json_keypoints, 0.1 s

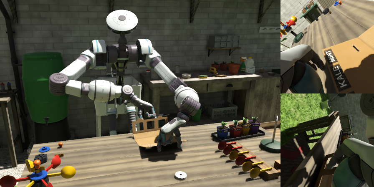R 588 75 897, 66 5 -75, -5 100 2, 38, tips 21 18 153, 21 98 155, 8 54 93. L 907 93 878, 11 0 -99, -6 100 -1, 67, tips 21 2 153, 21 -117 154, 9 -54 93. Base. Camera 1944 -346 1502, -93 25 -28, 26 97 -1
{"right": {"points": [509.6, 69.1, 987.9, 589.7, 45.9, 896.9, 586.8, 103.8, 898.1], "thumb": [21.1, 18.0, 153.2], "index": [20.9, 98.1, 154.7], "middle": [8.3, 54.4, 92.9]}, "left": {"points": [893.4, 92.9, 997.4, 903.9, 136.4, 877.8, 909.3, 49.3, 878.5], "thumb": [21.1, 1.9, 153.4], "index": [21.3, -117.4, 154.3], "middle": [8.9, -54.3, 93.3]}, "base": [0.0, 0.0, 0.000]}

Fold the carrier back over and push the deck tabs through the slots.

{"right": {"points": [522.2, 68.2, 992.0, 601.4, 45.6, 900.1, 598.1, 103.5, 901.3], "thumb": [21.1, 17.8, 153.1], "index": [20.8, 97.6, 154.7], "middle": [9.0, 54.5, 92.8]}, "left": {"points": [886.4, 93.6, 992.0, 897.3, 136.9, 872.5, 903.1, 50.1, 873.2], "thumb": [20.9, 2.0, 153.4], "index": [21.3, -116.8, 154.2], "middle": [8.9, -54.3, 93.4]}, "base": [0.1, 0.1, 0.000]}
